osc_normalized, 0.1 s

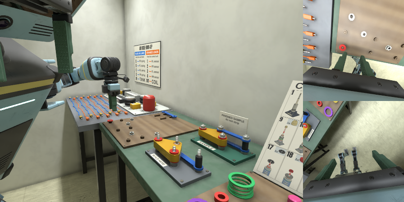R 398 -168 311, 0 0 -100, 0 -100 0, 110. L 285 465 92, 0 -1 -100, 55 -83 1, 40. Base. Camera 558 -380 317, -9 97 -22, 100 9 -1

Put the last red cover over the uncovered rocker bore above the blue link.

[0.000, 0.000, 0.000, 0.000, 0.000, 0.000, -1.00, -0.048, 0.057, -0.062, 0.000, 0.000, 0.000, 0.27, 0.000, 0.000, 0.000]
